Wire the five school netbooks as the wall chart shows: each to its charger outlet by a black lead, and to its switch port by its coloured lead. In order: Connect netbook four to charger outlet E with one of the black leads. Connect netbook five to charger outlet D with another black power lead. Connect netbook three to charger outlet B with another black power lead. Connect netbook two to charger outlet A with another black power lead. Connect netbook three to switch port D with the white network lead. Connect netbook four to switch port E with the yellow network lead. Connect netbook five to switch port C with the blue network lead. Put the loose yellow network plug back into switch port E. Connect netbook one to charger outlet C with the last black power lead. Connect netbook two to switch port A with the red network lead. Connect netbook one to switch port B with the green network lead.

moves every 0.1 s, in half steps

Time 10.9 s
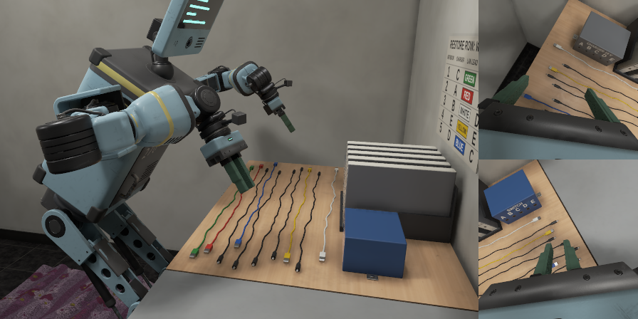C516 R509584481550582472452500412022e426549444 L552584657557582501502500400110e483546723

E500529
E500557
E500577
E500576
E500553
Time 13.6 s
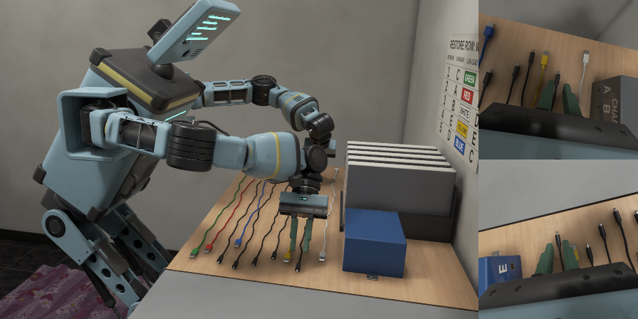C516 R538618474486582444403500523019e479557472 L579618643514582556597501475019e526551670

hold
L500500500
R500502500500500500500
hold
R500500500
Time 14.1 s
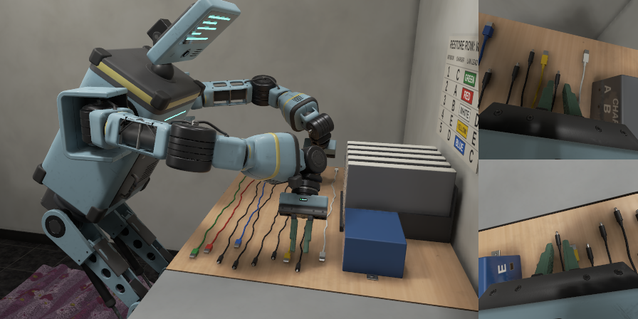C516 R538618474487582444403500523019e478557472 L579618643515582556597500474019e526551671

hold
R500502498 L500502502
R499512486500502500500 L503512514500498500500
R495524472 L506526523500496500500
R496530476500502500500 L505532519500496500500
R497530486500502500500 L503530512
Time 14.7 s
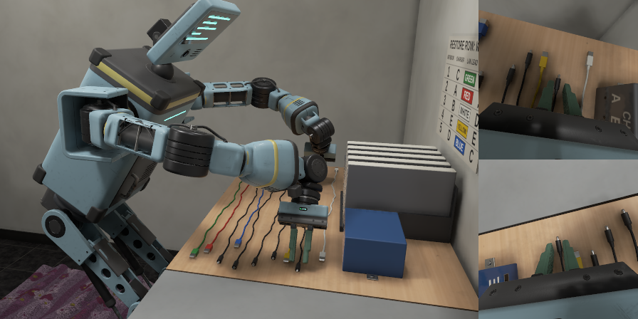C516 R537623470486582444403500525019e477559470 L580623647513582556597500477019e526553672

R499524494 L501522506
R500520498 L500518502
R500512500 L500512500
hold
hold
R501506504 L502502501
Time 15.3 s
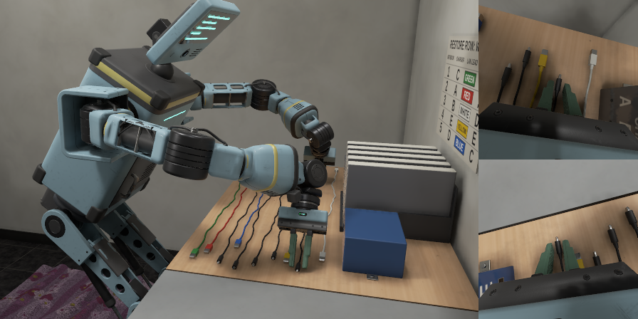C516 R537625469486581444403500525019e477560471 L580626647514582556597500477019e526555671

R502502508502500500481 L501502504500500500481
R502500510
hold
hold
hold
hold
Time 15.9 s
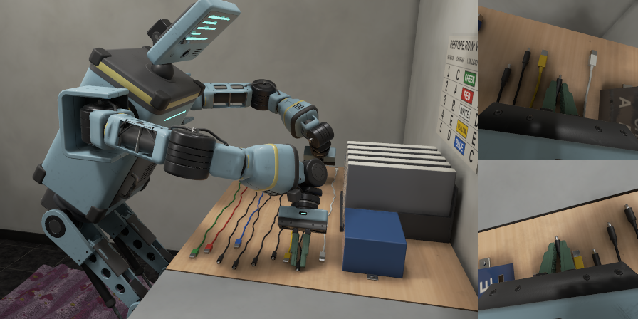C516 R537625471486582445403500525009e478560471 L580626648514582556597500476010e526555672

R494478501 L500480502
R486452503500496500500 L496454501500504500500
R478424512500486500500 L484422500500514500500
R470412522500474500500 L467408502500526500500
R474418544498456500500 L459412494500544500500
